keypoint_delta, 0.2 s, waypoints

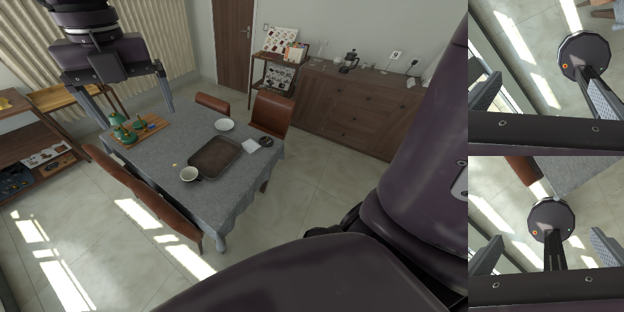R -186 175 265, 0 100 0, 90 0 43, 110. L -476 229 -42, 0 100 0, 90 0 43, 110. Base. Head -26 49. Camera 807, 0 75 66, 100 0 0

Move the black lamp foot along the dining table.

R500500500500500501500500501 L500500500500500501500500501 B495435548
